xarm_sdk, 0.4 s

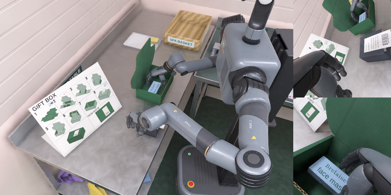R 423 -221 49, 6 13 -99, 99 -15 4, 61, tips 17 7 124, 27 85 125, 6 85 125, -16 86 121. L 486 227 211, 24 11 -97, -38 93 1, 31, tips 17 -23 124, 26 -70 125, 6 -70 124, -15 -70 121. Base. Camera 399 843 1099, 5 -67 -74, -100 -7 0
right.set_servo_cartesian([423.1, -220.6, 49.3, 177.7, -7.8, 81.7])
right.set_gripper_position(544)
right.move_thumb(16.8, 7.4, 123.6)
right.move_index(27.1, 85.4, 124.9)
right.move_middle(5.6, 85.4, 124.5)
right.move_ring(-16.1, 85.7, 121.3)
left.set_servo_cartesian([486.3, 227.3, 211.3, 179.5, 15.2, -157.9])
left.set_gripper_position(272)
left.move_thumb(17.2, -23.1, 123.7)
left.move_index(25.6, -70.3, 124.9)
left.move_middle(5.6, -70.3, 124.4)
left.move_ring(-14.7, -70.1, 120.9)
base.move(0.0, 0.0, 0.0)

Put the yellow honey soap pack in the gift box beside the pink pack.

right.set_servo_cartesian([413.6, -239.5, 112.2, 177.5, -7.9, 81.2])
right.move_thumb(16.9, 7.5, 123.6)
right.move_index(27.1, 85.1, 124.9)
right.move_middle(5.6, 84.7, 124.5)
right.move_ring(-16.2, 86.4, 121.3)
left.set_servo_cartesian([486.4, 227.3, 211.4, 179.5, 15.2, -157.9])
left.set_gripper_position(274)
left.move_thumb(17.3, -23.2, 123.7)
left.move_index(25.6, -69.8, 124.8)
left.move_middle(5.6, -70.1, 124.8)
left.move_ring(-14.9, -70.8, 120.9)
